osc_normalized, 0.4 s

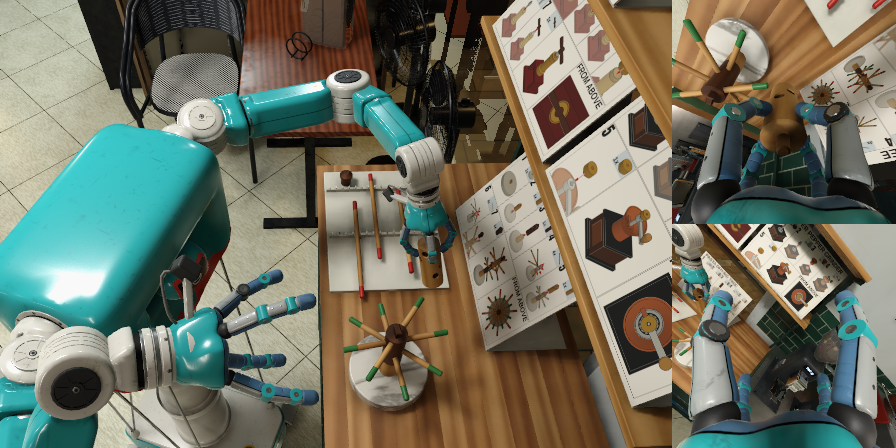R 422 -203 1489, 78 58 -24, 58 -81 -8, 126, tips 0 -73 123, 72 0 123, 0 72 123, -72 0 123. L 544 220 1136, 27 -15 -95, -32 92 -24, 37, tips 0 25 123, 26 0 123, 0 -26 123, -25 0 123. Base. Camera 543 -460 2054, -17 59 -79, 95 31 2

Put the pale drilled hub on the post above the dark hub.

[0.000, 0.000, 0.000, 0.000, 0.000, 0.000, -1.00, 0.000, 0.000, 0.000, 0.000, 0.000, 0.000, 0.000, 0.000, 0.000, 0.000, 0.000, 0.000, -0.009, -0.565, 0.203, 0.045, 0.278, 0.284, 0.64, 0.000, 0.000, 0.000, 0.000, 0.000, 0.000, 0.000, 0.000, 0.000, 0.000, 0.000, 0.000, 0.000, 0.000, 0.000]
